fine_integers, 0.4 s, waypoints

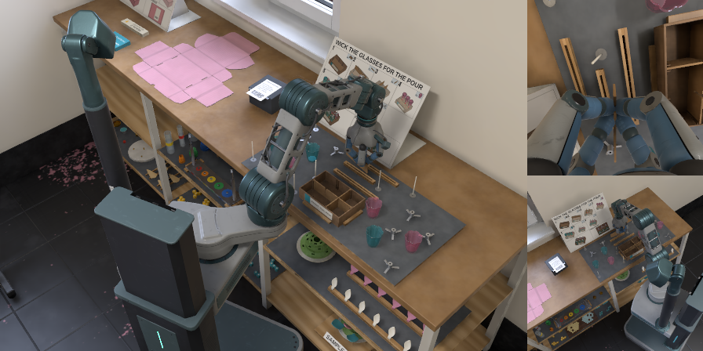R 543 -270 103, 1 0 -100, -22 97 -1, 3, tips 0 -12 155, 11 0 156, 0 11 156, -12 0 156. Base. Camera -783 -666 1385, 62 35 -70, 46 -89 -4
54338,-26967,10255,-3530,31136,-65,337,0,-1153,15542,1073,0,15625,0,1084,15645,-1154,0,15593,0,0,0

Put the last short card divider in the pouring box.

48013,-23504,10255,5877,30865,30,0,0,423,14557,-1520,0,13809,0,-1510,13829,1424,0,13873,10,1,-11
